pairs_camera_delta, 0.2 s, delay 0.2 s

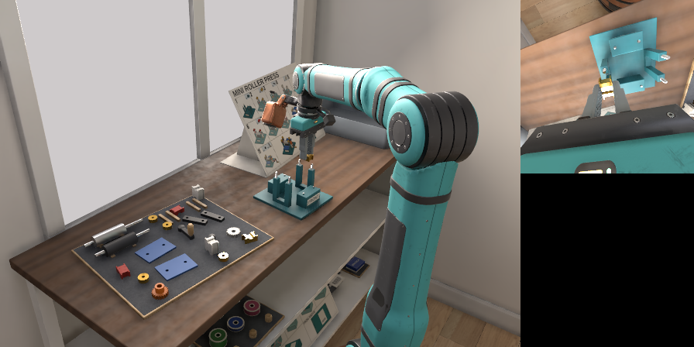R 136 -59 1393, -1 88 47, -66 35 -67, 21. Camera 740, 2 -88 -47

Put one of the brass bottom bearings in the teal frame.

position x=-1 y=+23 z=+13 grip=-21
